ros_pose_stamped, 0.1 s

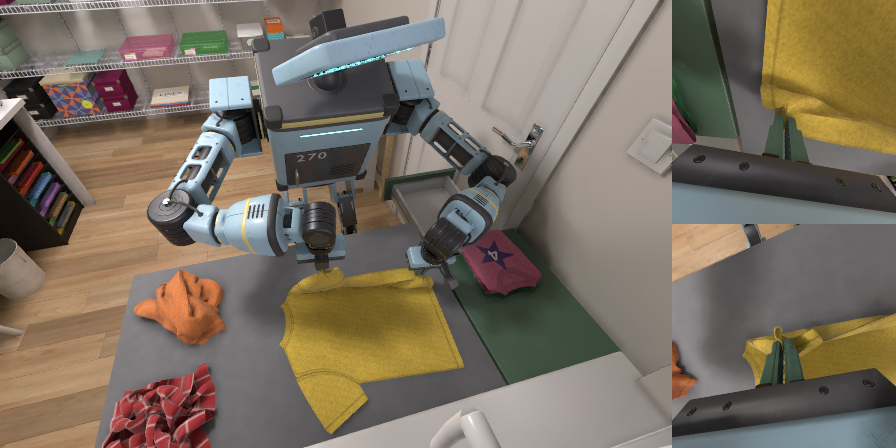R 434 -91 889, -21 2 -98, 11 99 0, 4. L 471 182 826, -24 2 -97, -11 -99 1, 5. Base. Camera 908 -164 1553, -67 16 -73, 23 97 0
right_pose: {position: {x: 0.4343, y: -0.0912, z: 0.8889}, orientation: {x: -0.053, y: -0.993, z: -0.006, w: 0.105}}
right_gripper: {position: 0.0045}
left_pose: {position: {x: 0.4709, y: 0.1824, z: 0.8256}, orientation: {x: -0.991, y: 0.057, z: 0.123, w: 0.001}}
left_gripper: {position: 0.0049}
base: {forward: 0.0000, left: 0.0000, turn_left: 0.000}

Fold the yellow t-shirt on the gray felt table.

right_pose: {position: {x: 0.4404, y: -0.0915, z: 0.8893}, orientation: {x: -0.053, y: -0.993, z: -0.006, w: 0.109}}
right_gripper: {position: 0.0067}
left_pose: {position: {x: 0.4739, y: 0.1825, z: 0.8260}, orientation: {x: -0.990, y: 0.056, z: 0.127, w: 0.004}}
left_gripper: {position: 0.0066}
